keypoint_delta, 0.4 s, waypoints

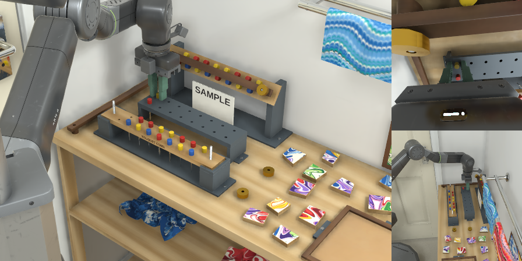R -91 873 1420, 0 100 0, 78 0 -62, 20. Camera 944, 0 57 82, 100 -1 0

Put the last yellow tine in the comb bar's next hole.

R500500500515500487484500512
